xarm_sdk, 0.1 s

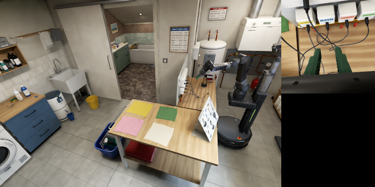R 630 249 359, 50 -1 -87, -2 -100 0, 27. Base. Camera 601 1948 1252, 37 -74 -56, -92 -39 -9
arm.set_servo_cartesian([629.6, 249.0, 359.0, -179.9, -30.0, -1.3])
arm.set_gripper_position(211)
base.move(0.0, 0.0, 0.0)

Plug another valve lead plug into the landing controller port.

arm.set_servo_cartesian([576.8, 220.0, 327.7, -179.9, -28.4, -5.3])
base.move(0.1, 0.0, 0.0)
